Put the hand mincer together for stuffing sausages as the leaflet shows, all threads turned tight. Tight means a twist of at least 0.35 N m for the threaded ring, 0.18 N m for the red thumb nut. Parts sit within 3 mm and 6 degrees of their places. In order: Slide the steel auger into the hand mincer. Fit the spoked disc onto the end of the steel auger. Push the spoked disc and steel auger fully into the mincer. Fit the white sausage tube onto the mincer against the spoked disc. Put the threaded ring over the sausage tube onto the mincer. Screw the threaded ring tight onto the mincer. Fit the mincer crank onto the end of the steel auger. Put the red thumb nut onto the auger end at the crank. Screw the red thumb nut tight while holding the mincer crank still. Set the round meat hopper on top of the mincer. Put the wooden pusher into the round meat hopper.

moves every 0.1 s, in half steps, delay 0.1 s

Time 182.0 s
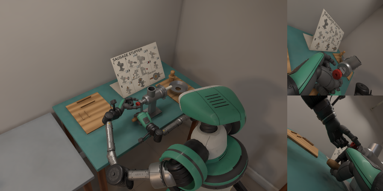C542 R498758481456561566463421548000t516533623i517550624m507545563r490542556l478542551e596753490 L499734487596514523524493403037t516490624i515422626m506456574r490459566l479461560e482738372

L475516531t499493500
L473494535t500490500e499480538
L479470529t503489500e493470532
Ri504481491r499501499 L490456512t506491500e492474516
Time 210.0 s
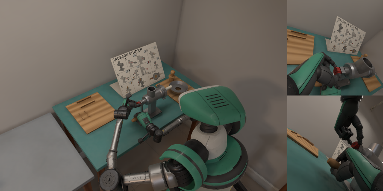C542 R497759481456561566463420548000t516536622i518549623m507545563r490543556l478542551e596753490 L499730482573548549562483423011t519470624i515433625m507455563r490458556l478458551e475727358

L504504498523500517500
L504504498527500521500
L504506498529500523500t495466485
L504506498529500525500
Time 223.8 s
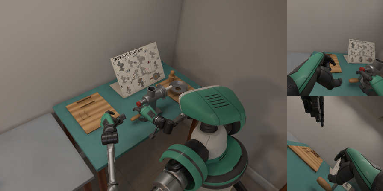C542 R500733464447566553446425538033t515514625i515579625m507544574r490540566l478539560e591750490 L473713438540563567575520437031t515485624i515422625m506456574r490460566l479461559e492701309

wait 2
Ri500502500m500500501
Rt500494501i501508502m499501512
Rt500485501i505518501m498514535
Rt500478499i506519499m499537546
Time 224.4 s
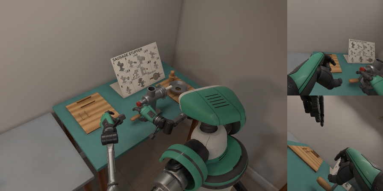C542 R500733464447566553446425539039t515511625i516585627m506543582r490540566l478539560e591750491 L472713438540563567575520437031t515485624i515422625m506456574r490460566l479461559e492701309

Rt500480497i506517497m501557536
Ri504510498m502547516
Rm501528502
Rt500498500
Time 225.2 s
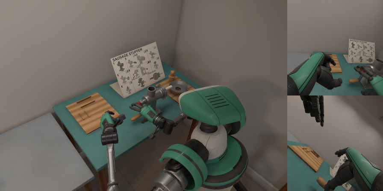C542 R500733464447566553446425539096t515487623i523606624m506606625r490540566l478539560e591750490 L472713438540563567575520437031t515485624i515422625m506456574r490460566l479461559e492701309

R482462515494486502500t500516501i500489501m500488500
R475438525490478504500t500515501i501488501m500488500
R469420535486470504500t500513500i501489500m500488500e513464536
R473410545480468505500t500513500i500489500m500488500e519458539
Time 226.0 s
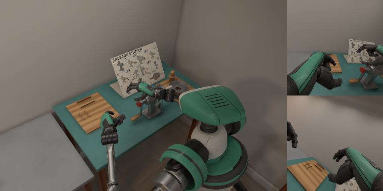C542 R495702481432571515437432538042t515520624i524578626m506577625r490540566l479539560e599737503 L472713438540563567575520437031t515485624i515422625m506456574r490460566l479461559e492701309

R560450578468498497500t500504499i500497499m500497499r500500499
R572468576470506493500t500498500i500498500m500499500r500501500
R578480572472512491500t501500500i500498500m500499500
R582486569472514489500t501511498i499491499m500493499r500500498l500501498e561482516
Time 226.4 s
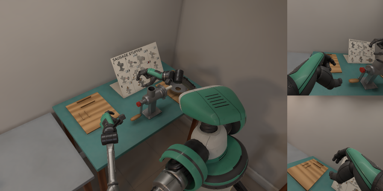C542 R510694497435576500436445554035t515522624i524572626m506572625r490540566l479539560e611734508 L472713438540563567575520437031t515485624i515422625m506456574r490460566l479461559e492701309

R584490567474516489500t500501500i500498500m500499500r500499500l501500500
R584494567474518489500t500504500i500497500m500498500r500499500
R584498569474518489500t499496502i500502501m500501501r500500501l500500501
R584502569474518489500t500498500i500501500
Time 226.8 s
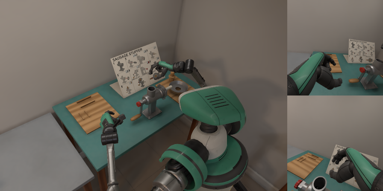C542 R528693512441580492440463571027t515527624i524568625m506569625r490540566l479539560e624731509 L472713438540563567575520437031t515485624i515422625m506456574r490460566l479461559e492701309

R582508569474518491500t500497500
R580516572472520491500
R578524574472522493500
R574532574474522495500
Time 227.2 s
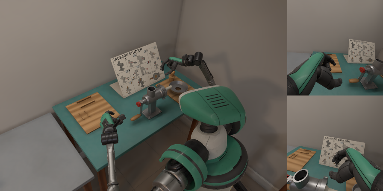C542 R546697527443581483450483585030t515524624i524569625m506569625r490540566l478539560e636731507 L472713438540563567575520437031t515485624i515422625m506456574r490460566l479461559e492701309

R570540572474524495500
R566548570474526497500
R562554570476526499500
R558562568476526501500
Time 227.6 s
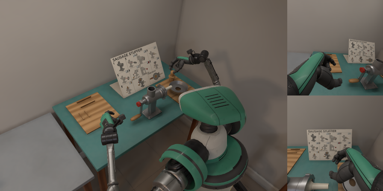C542 R559705541441578478464500593030t515524624i524569625m506569625r490540566l478539560e642734504 L472713438540563567575520437031t515485624i515422625m506456574r490460566l479461559e492701309

R554568566476528501500
R550572564478530503500
R546576565478530503500
R546578563478530503500
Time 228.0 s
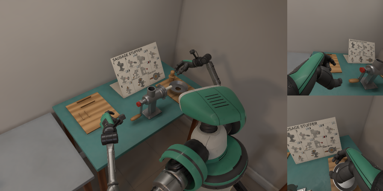C542 R571722557434572477487519597030t515524624i524569625m506569625r490540566l478539560e646743497 L472713438540563567575520437031t515485624i515422625m506456574r490460566l479461559e492701309

R546578563478530503500
R544576563478530503500
R544576563478528505500
R542568555482526505500
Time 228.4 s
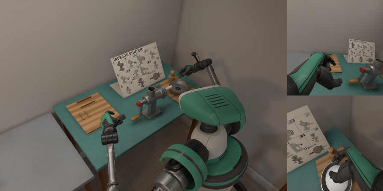C542 R581739572427566480507536593030t515524624i524569625m506569625r490540566l478539560e646747495 L472713438540563567575520437031t515485624i515422625m506456574r490460566l479461559e492701309

R533556543486522502500
R521534527490514500500
R508514512
hold
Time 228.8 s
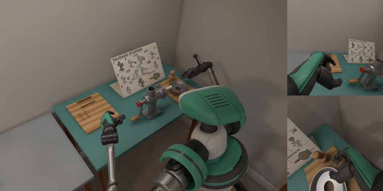C542 R586747578424563483516543589030t515524624i524569625m506569625r490540566l478539560e645747494 L472713438540563567575520437031t515485624i515422625m506456574r490460566l479461559e492701309

hold
hold
hold
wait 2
R490516494500502500500
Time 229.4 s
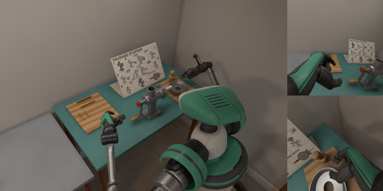C542 R586747578425563483516543589030t515524624i524569625m506569625r490540566l478539560e645747494 L472713438540563567575520437031t515485624i515422625m506456574r490460566l479461559e492701309

R482534489
R478542487
R478538489498502502500
R488524494
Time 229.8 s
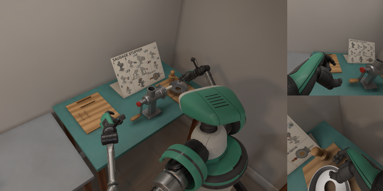C542 R581755576424563484517544588030t515524624i524569625m506569625r490540566l478539560e644752491 L472713438540563567575520437031t515485624i515422625m506456574r490460566l479461559e492701309

R496508496500500500500
hold
R500498500
Rt500502500i500498500m500497500
Rt500505500i500495500m500495500
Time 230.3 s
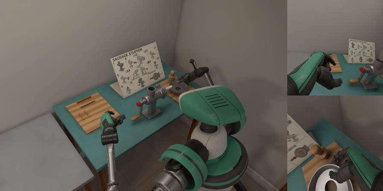C542 R581756576424563484517544588030t515524624i524569625m506569625r490540566l478539560e644752490 L472713438540563567575520437031t515485624i515422625m506456574r490460566l479461559e492701309

Rm500495500
Rt500504500i500495500m500495500
Rt500503500i500495500m500495500
Rt500503500i500495500m500495500
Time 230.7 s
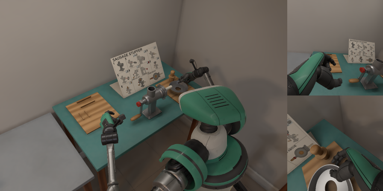C542 R581756576424563484517544588018t515530624i524562625m506562626r490540566l478539560e644752491 L472713438540563567575520437031t515485624i515422625m506456574r490460566l479461559e492701309

Rt500503500i500495500m500495500
Rt500504500i500495500m500495500
Rt499504500i500495500m500494500
Rt499504500i500495500m500494500
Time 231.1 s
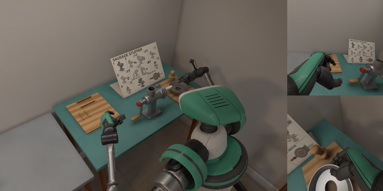C542 R581756576424563484517544588007t515534624i524556626m506556626r490540566l478539560e644752491 L472713438540563567575520437031t515485624i515422625m506456574r490460566l479461559e492701309

Rt500504500i500495500m500497500
Rt500504500i500495500m500500499
Rt500501500i500498500m500499499
Rt501508497i499496498m500493497r500500499l501500499
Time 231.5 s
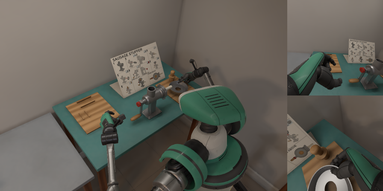C542 R581756576424563484517544588002t515536625i524552626m506554625r490540566l478539560e644752491 L472713438540563567575520437031t515485624i515422625m506456574r490460566l479461559e492701309

Rt502518493i497491495m499489495r500500497l501500497
Rt503525489i497489494m499487493
Rr500500497l501500497
R500496498m498488494r500500497l501500497
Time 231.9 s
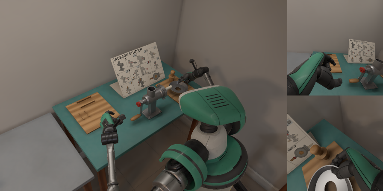C542 R581756576424563484517544588000t515538624i524550624m509551625r490540563l479539557e644752490 L472713438540563567575520437031t515485624i515422625m506456574r490460566l479461559e492701309

R500476498i497490496r500500497
R500452498500500502500r500500497l500500498
R498430492502498508500r500500497l500500498
R496414484506494514500
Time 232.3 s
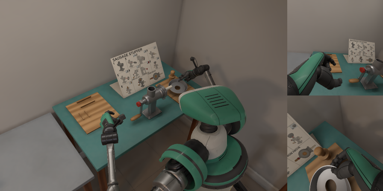C542 R580747575423561484516543589000t514538624i523550625m506552625r491540559l479539554e644750493 L472713438540563567575520437031t515485624i515422625m506456574r490460566l479461559e492701309

R491404474509492522500
R487402464511488528500t505524490m499487493r499501499l500501499
R475408457511486526500
R463414453511484520500
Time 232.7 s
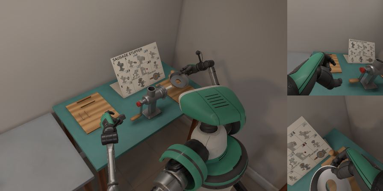C542 R577726567414548482501537593000t514538624i523549625m506552625r490540558l479540552e642750493 L472713438540563567575520437031t515485624i515422625m506456574r490460566l479461559e492701309

R452420447508484514500i498492496r500501499l500501499
R446428442506482510500
R440432440506482508500
R434438440506482504500r500502499l500501499
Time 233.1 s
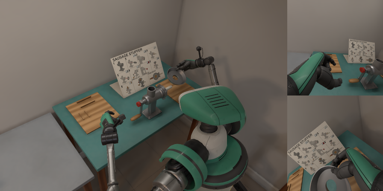C542 R565710555414543474487531594000t514538624i523549624m506552625r490541557l478541551e638748497 L472713438540563567575520437031t515485624i515422625m506456574r490460566l479461559e492701309

R432442440504482502500
R430444438504482500500
R428448438504480498500
R426452438504480496500
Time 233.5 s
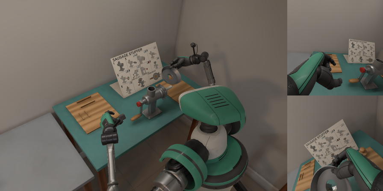C542 R552699543418545465476528593000t514538624i523549624m506552625r490543556l478542551e634743502 L472713438540563567575520437031t515485624i515422625m506456574r490460566l479461559e492701309

R422458438502480492500e445460530
R418464439502478490500i498493497m499486492
R414476439500478486500
R412490441495478480500
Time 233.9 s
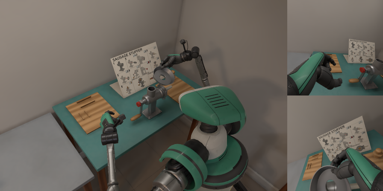C542 R535691528428551453463528588000t514538624i523550624m504551625r490543556l478542551e622734508 L472713438540563567575520437031t515485624i515422625m506456574r490460566l479461559e492701309

R412504447493478476500t505525489m502488494
R418512452493478474500e428452504
R435516462495482476500e450454504
R453512473495486482500e464466501
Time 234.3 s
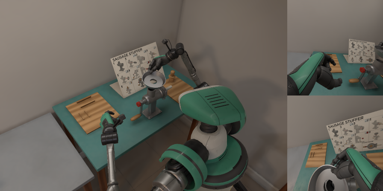C542 R516693515449562440455540580000t514538624i523551625m502550624r490543556l478542551e604721511 L472713438540563567575520437031t515485624i515422625m506456574r490460566l479461559e492701309

R476506487
R492500496
R502498500500500500500
Rt503525489i498491496
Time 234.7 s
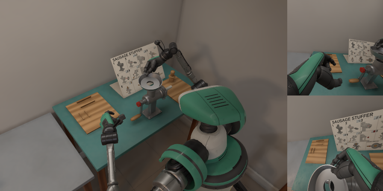C542 R513695513454563438454543578000t514538624i523551625m502550625r490543556l478542551e601719511 L472713438540563567575520437031t515485624i515422625m506456574r490460566l479461559e492702309

hold
hold
hold
hold
hold
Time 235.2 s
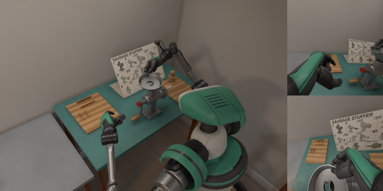C542 R513695514454563438454543578000t514538624i522551625m502550625r490543556l478542551e601719511 L472713438540563567575520437031t515485624i515422625m506456574r490460566l479461559e492702309

R506512504492502502500
R512526508486504502500t502525489m503488493
R514534508484502502500
R512534506486502502500 L502498500
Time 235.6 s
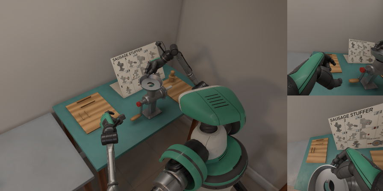C542 R514698514452558435454547575000t514538624i522550625m505550625r490543556l478542551e603722510 L472713438540563567575520437031t515485624i515422625m506456574r490460566l479461559e492702309

R508534502t501525489m499489494
R504530500
R502524500
R500516500t502525489i499493497
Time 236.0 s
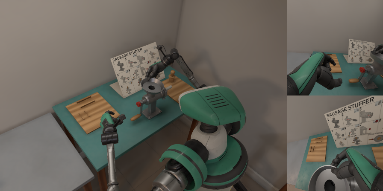C542 R515705515451555432454550574000t514538624i522550624m509551625r490543556l478542551e607728509 L472713438540563567575520437031t515485624i515422625m506456574r490460566l479461559e492701309

R500510500
hold
hold
hold
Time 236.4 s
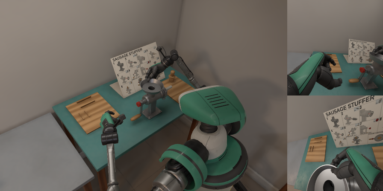C542 R515707515451555432454550574000t515538624i523551625m508550625r490543556l478542551e608729509 L472713438540563567575520437031t515485624i515422625m506456574r490460566l479461559e492701309

hold
hold
hold
Rt501513496i499496499m498494497
Rt499500500i500499500m500499500
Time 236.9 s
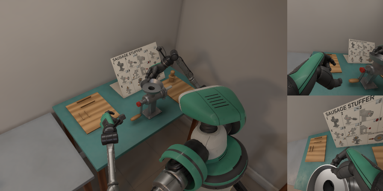C542 R515707515451555432454550574000t515538624i523551625m508551625r490543556l478542551e608729509 L472713438540563567575520437031t515485624i515422625m506456574r490460566l479461559e492701309

Rt500499500i500501500m500501500
Rt500499500i500502500m500502500
Rt500499499i500503499m500502499
Rt500498500i500503500m500503500
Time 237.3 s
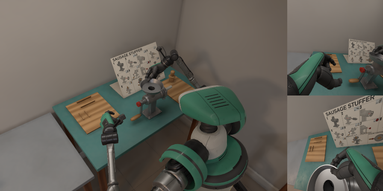C542 R515707515451555432454550573003t515535624i523553625m508553625r490543556l478542551e608729509 L473713438540563567575520437031t515485624i515422625m506456574r490460566l479461559e492701309

Rt500492499i500510500m500512500r500500503l500499503
Rt500487500i500515501m500516500r500499504
Rt500484500i500518500m499519500r500498507l501498506
Rt500483500i500518500m498518500l500499503
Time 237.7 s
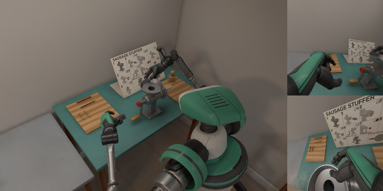C542 R515707515451555432454550573031t515523624i523568625m508569625r490541560l478540554e608729509 L473713438540563567575520437031t515485624i515422625m506456574r490460566l479461559e492701309

Rt500488500i500513500m498513500r500501503l500500503
Rt500494500m499507500r500500502l500500502
Rr500500502
hold
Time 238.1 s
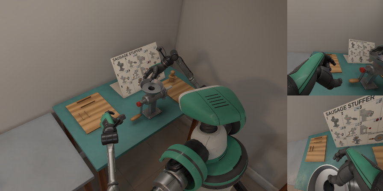C542 R515707515451555432454550573054t515512624i523581625m507581625r490541565l478540558e608729509 L472713438540563567575520437031t515485624i515422625m506456574r490460566l479461559e492701309

R500498500r500499501l501500501
Rr500499501
R502498500
R502498500l500499501
R504490506
R510476512
R523466523500502504500
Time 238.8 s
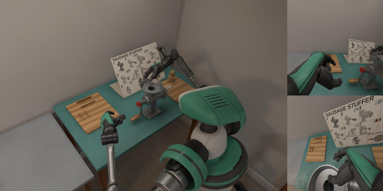C542 R516704516451555432454550573054t515512624i523581625m507581625r490540566l479539559e607727510 L472713438540563567575520437031t515485624i515422625m506456574r490460566l479461559e492701309

R537464537498506508500
R558480548498510514500
R576508556497514522500
R586526561497518524500
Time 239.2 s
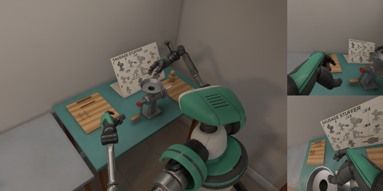C542 R528701526441548435455547576054t515512624i523581625m507581625r490540566l479539559e618730510 L472713438540563567575520437031t515485624i515422625m506456574r490460566l479461559e492701309

R586528565499518522500
R582522567503516518500
R578516572504516514500
R574510576506516510500
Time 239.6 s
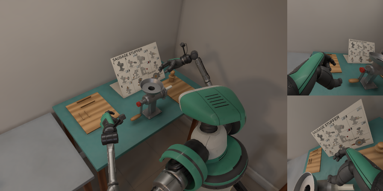C542 R545706542427539444459540582054t515512624i523581625m507581625r490540566l479539559e634738505 L473713438540563567575520437031t515485624i515422625m506456574r490460566l479461559e492701309

R573506580508516506500
R573506582510514504500
R571504582512514502500
R567508582514514500500
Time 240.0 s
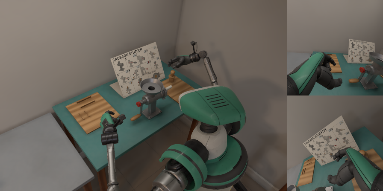C542 R561707560420540456467532589054t515512624i523581625m507581625r490540566l479539559e639737504 L473713438540563567575520437031t515485624i515422625m506456574r490460566l479461559e492701309

R565516582516516498500
R556532578518514493500
R546552575522512489500
R532570565526512485500
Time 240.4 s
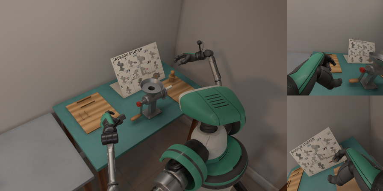C542 R573714578418548470477520595054t515512624i523581625m507581625r490540566l479539559e642735504 L473713438540563567575520437031t515485624i515422625m506456574r490460566l479461559e492701309

R514586552529510483500
R503586538527506483500
R499572528522504485500
R498546516514504490500
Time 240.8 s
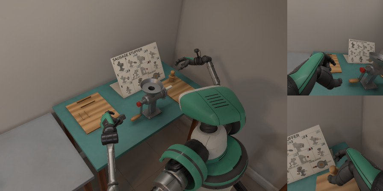C542 R575732588423561484483504599054t515512624i523581625m507581625r490540566l479539559e643740501 L473713438540563567575520437031t515485624i515422625m506456574r490460566l479461559e492701309

R498520506
R498504500502502498500
hold
hold
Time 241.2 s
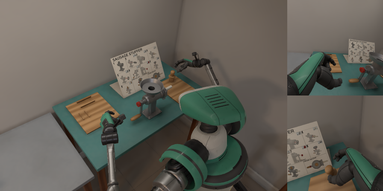C542 R575735589424564487485502599054t515512624i523581625m507581625r490540566l479539559e643741500 L473713438540563567575520437031t515485624i515422625m506456574r490460566l479461559e492701309

hold
R486514496
R472530495500498500500
R466538493
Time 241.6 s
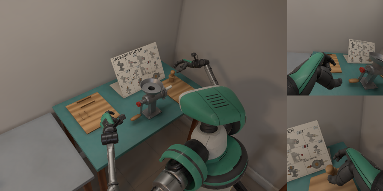C542 R572738589424564487484502599054t515512624i523581625m507581625r490540566l479539559e642743499 L473713438540563567575520437031t515485624i515422625m506456574r490460566l479461559e492701309

R470534493502498500500
R480522495
hold
hold
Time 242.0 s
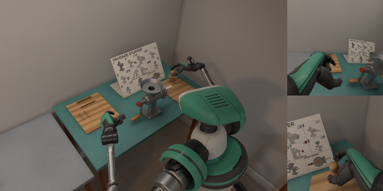C542 R567743588424564487483501599054t515512624i523581625m507581625r490540566l479539559e640745498 L473713438540563567575520437031t515485624i515422625m506456574r490460566l479461559e492701309

hold
Rt500506500i500495500m500495500
hold
Ri500495500m500495500
Rt500504500i500495500m500496500
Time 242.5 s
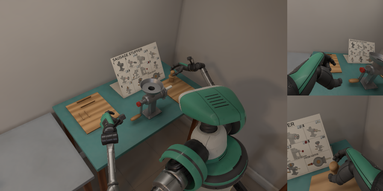C542 R568743588424564487483501599045t515517624i523576625m507577625r490540566l479539559e640745498 L473713438540563567575520437031t515485624i515422625m506456574r490460566l479461559e492701309

Rt500504500i500495500m500496500
Ri500495500m500496500
Rt500504500i500495500m500496500
Rt500504500i500495500m500496500
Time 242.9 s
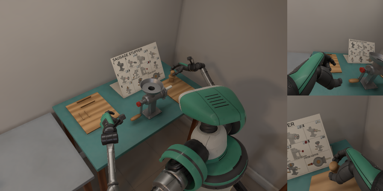C542 R568743588424564487483501599035t515521624i523570625m506572625r490540566l479539559e640745498 L473713438540563567575520437031t515485624i515422625m506456574r490460566l479461559e492701309

Rt500504500i500495500m500496500
Rt500504500i500495500m500496500
Rt500499500i501500500m500496500
Ri500501500m500498500
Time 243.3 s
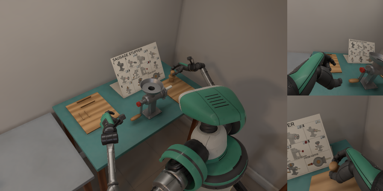C542 R568743588424564487483501599029t515523624i524566626m506567625r490540566l479539559e640745498 L473713438540563567575520437031t515485624i515422625m506456574r490460566l479461559e492701309

Rt500508498i499495498m500498499r500500499l500500499
Rt501518496i499491498m500495498r500500497l501500497
Rt501514497i499493498m500496498
Rt501514497i499493498m499495498r500500497l501501497
